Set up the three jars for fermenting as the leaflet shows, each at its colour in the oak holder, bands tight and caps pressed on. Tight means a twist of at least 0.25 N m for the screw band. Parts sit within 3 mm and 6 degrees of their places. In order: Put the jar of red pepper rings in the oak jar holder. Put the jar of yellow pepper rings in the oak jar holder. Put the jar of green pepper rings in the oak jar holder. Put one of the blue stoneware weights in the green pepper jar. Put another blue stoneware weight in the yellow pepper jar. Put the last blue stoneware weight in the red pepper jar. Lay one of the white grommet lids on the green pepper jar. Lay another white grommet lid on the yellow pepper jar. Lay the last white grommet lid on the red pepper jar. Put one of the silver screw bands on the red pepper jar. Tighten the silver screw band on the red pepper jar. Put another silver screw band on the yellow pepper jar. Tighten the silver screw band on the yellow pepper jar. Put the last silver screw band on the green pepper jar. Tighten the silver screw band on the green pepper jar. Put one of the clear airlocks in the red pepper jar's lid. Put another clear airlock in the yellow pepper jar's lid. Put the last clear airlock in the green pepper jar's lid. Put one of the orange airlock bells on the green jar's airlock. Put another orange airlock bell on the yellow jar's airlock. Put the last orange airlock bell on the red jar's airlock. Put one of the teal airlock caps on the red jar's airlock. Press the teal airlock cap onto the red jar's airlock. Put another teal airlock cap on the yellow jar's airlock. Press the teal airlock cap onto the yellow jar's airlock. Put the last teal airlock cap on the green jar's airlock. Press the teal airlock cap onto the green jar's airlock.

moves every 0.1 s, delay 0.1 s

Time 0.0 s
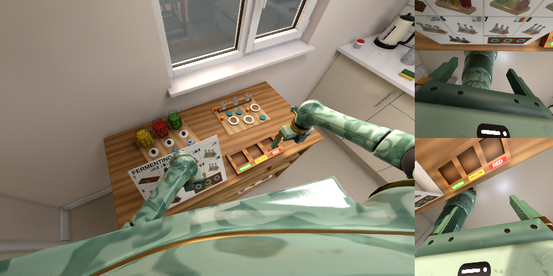C557 R582660344500600500597500524110e610576283 L477672300500600500597500523110e441612237 E487558

hold
Le490499506
L501499500e476497516
R499499500 Le467494524
R499499500 Le466491528
Le468487530
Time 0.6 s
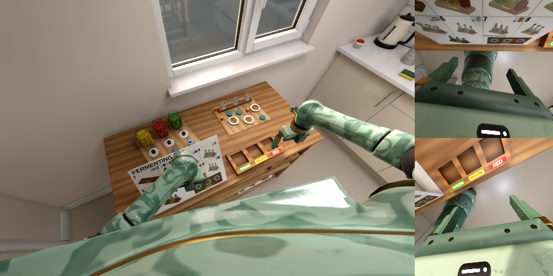C557 R582660344500600500597500524110e610577283 L477672300500600500597500523110e433610243 E487558

L500499500e471484532
Le474481534
Le478478535
Le483475535
L501499499e487473535
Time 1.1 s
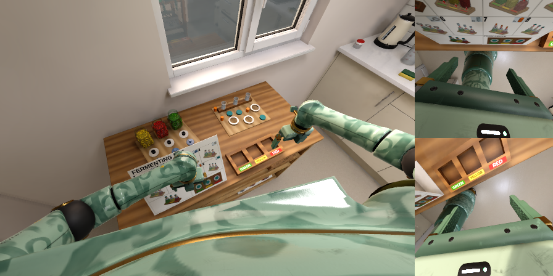C557 R582659344500600500597500524110e610576283 L477672300499600500597501523110e418602260 E487558

Le491471535
L501499500499500499500e496469534
L501499500e501468533
Le505467532
Le510466530
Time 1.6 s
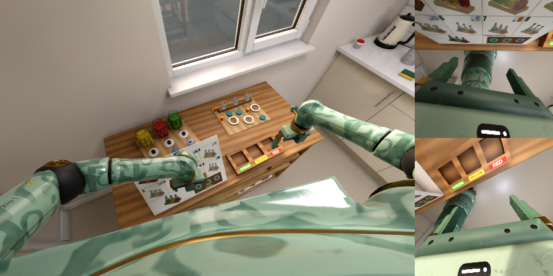C557 R582659344500600500597500524110e610576283 L477672299500600500597500523110e415586278 E487558

Le514467527
Le511478517
hold
hold
hold
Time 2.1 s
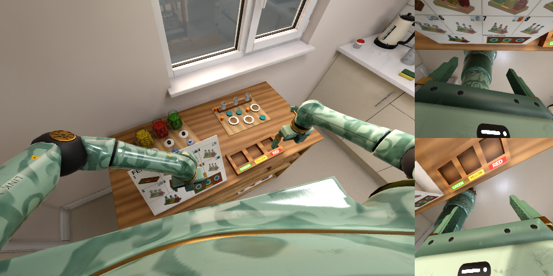C557 R582660344500600500597500524110e610577283 L477672300500600500597500523110e419574289 E487558

hold
Re503490506 L500500499
Re505482512
Re505480513
Re504482512
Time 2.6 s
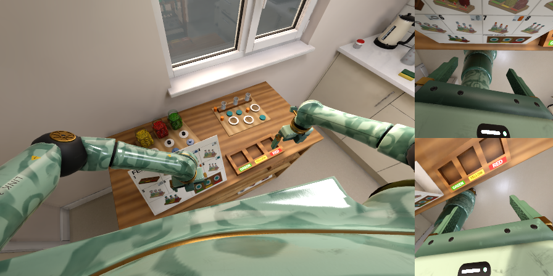C557 R582660344500600501597500524110e611573286 L477672299500600500597500523110e419574288 E487558

Re502484511
Re501484511
Re500485511
Re500486510
Re499486511
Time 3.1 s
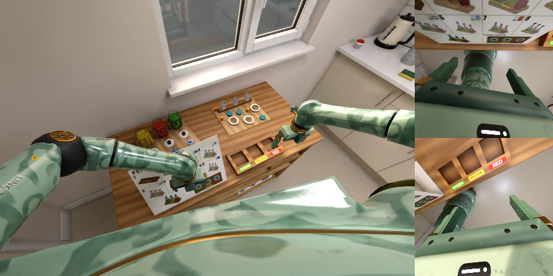C557 R582660344500600500597500524110e612564292 L477672299500600500597500523110e419574288 E487558

R500499500e498486511
Re497486511
Re496485512
Re496487511
Re495488511
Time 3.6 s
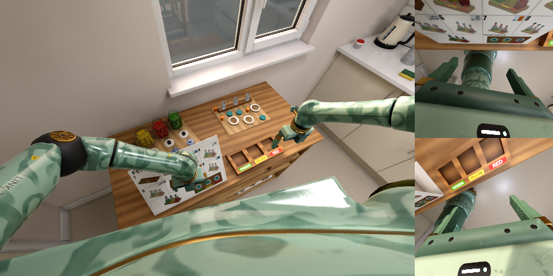C557 R582659344500600501597500524110e611557298 L477672299500600500597500523110e419574288 E487558

R500500499e496490508
Re498494504
hold
hold
hold
hold
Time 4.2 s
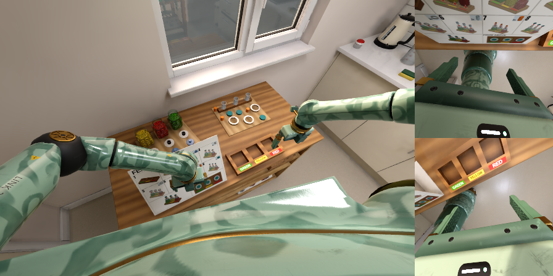C557 R582660344500600500597500524110e609553301 L477672299500600500597500523110e419574289 E487558

R500499500
L500499500
Re503502498 Le499500503
Re504504497 Le498501504
R500499499e505504497 Le497503504
Re505504497 Le496503503
Re505506496 Le496504503
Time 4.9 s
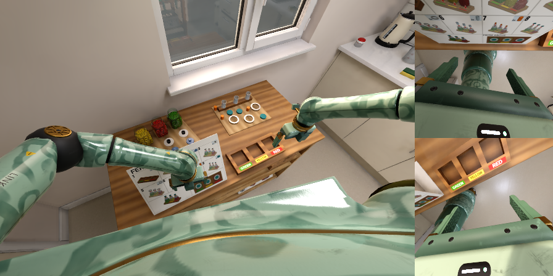C557 R582656344500600500597500524110e611550300 L477668299500600500597500523110e419571290 E487558

Re505507496 Le496504504
Re506508495 L500499500e496505504
Re506509494 L500499499e496505505
R500499500e506510494 Le496505505
Re506511494 Le495506505
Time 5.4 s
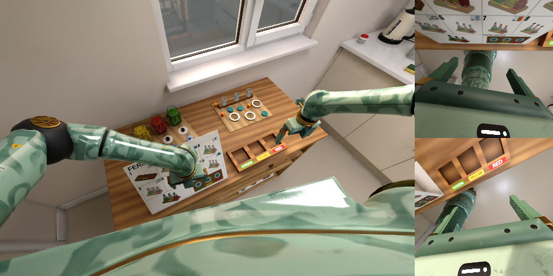C557 R582648344500600500597500524110e614546298 L477660299500600500597500523110e417565292 E487558

Re507512493 L500499500e495506505
Re506513493 Le496506505
Re506513494 Le496506505
Re506514493 Le496506505
Re506516493 Le496506505
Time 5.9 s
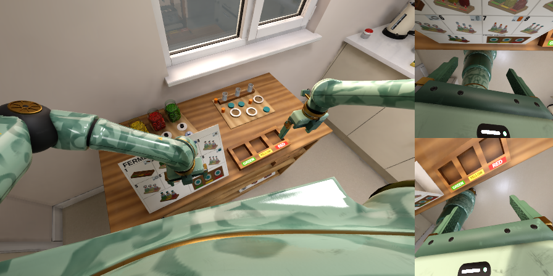C557 R583636344500600501597500524110e617541294 L477649299500600500597500523110e414557294 E487558

R499499500e505516493 L500499499e496506504
Re504515494 Le497506504
Re504516494 Le497506504
Re504517494 Le497506504
R500500500e504518494 Le497506504
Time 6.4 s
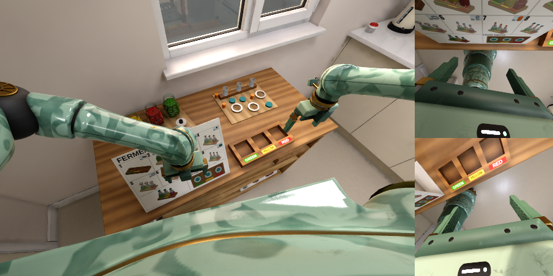C557 R583624343500600501597500524110e620538289 L477637298500600500597500523110e412549295 E487558

Re504518494 Le498506503
Re503516495 Le498505503
Re503516496 Le498505503
Re503518496 Le498506503
Re503520496 L500500499e498506503
